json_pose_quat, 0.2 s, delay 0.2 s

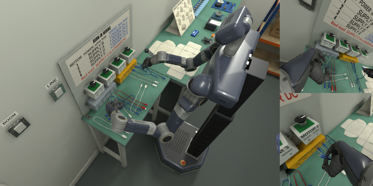R 542 -51 194, 42 44 -79, 43 -87 -25, 0, tips 18 36 106, 19 56 108, 6 45 63, -10 44 56, -22 42 51. L 473 361 291, 10 -87 -48, -93 -25 26, 10, tips 17 -29 106, 18 -65 108, 6 -43 75, -10 -40 66, -21 -39 60. Base. Camera 69 819 1216, 28 -51 -81, -86 -51 2
{"right": {"position": [0.542, -0.051, 0.194], "rotation": [0.184, -0.930, -0.180, -0.264], "gripper": 0.000, "thumb": [0.018, 0.036, 0.106], "index": [0.019, 0.056, 0.108], "middle": [0.006, 0.045, 0.063], "ring": [-0.010, 0.044, 0.056], "little": [-0.022, 0.042, 0.051]}, "left": {"position": [0.473, 0.361, 0.291], "rotation": [0.392, 0.722, -0.471, 0.322], "gripper": 0.010, "thumb": [0.017, -0.029, 0.106], "index": [0.018, -0.065, 0.108], "middle": [0.006, -0.043, 0.075], "ring": [-0.010, -0.040, 0.066], "little": [-0.021, -0.039, 0.060]}, "base": [0.000, 0.000, 0.000]}

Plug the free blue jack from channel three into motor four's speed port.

{"right": {"position": [0.576, -0.091, 0.207], "rotation": [0.170, -0.955, -0.009, -0.245], "thumb": [0.019, 0.041, 0.103], "index": [0.020, 0.050, 0.104], "middle": [0.006, 0.044, 0.063], "ring": [-0.010, 0.044, 0.055]}, "left": {"thumb": [0.017, -0.029, 0.105], "index": [0.017, -0.065, 0.108], "middle": [0.006, -0.043, 0.074], "ring": [-0.010, -0.041, 0.066]}}
